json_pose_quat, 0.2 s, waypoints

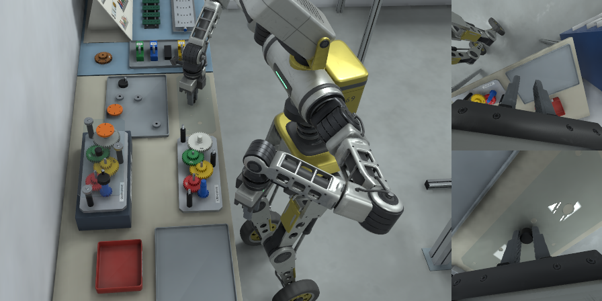R 261 -346 869, 0 0 -100, -72 -69 0, 21. L 333 325 1122, 0 0 -100, 80 59 1, 26. Base. Camera 726 1016 2261, -27 -60 -76, -93 36 5
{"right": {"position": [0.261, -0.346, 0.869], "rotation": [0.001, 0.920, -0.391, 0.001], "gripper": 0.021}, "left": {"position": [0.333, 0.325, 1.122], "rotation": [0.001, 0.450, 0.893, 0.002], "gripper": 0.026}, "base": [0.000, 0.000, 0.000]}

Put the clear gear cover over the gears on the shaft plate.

{"right": {"position": [0.261, -0.344, 0.889], "gripper": 0.000}, "left": {"position": [0.333, 0.325, 1.121]}}
